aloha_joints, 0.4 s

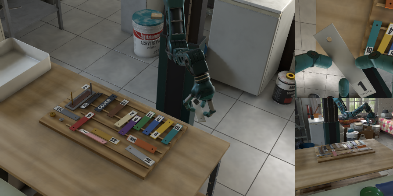R joints -40 25 98 15 -86 160, 428 331 224, 0 0 -100, -44 -90 0, 42, tips 0 -30 137, 26 15 136, -24 14 136. Torso joints 841. Base. Camera 1652 707 1326, -69 -35 -64, -48 88 3
[-0.698, 0.440, 1.711, 0.270, -1.500, 2.794, 0.28, 0.000, -0.030, 0.137, 0.026, 0.015, 0.136, -0.024, 0.014, 0.136, 0.841, 0.000, 0.000, 0.000]

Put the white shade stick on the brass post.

[-0.497, 0.275, 1.917, 0.317, -1.568, 2.741, 0.18, 0.000, -0.030, 0.136, 0.021, 0.012, 0.134, -0.021, 0.012, 0.134, 0.841, 0.000, 0.000, 0.000]
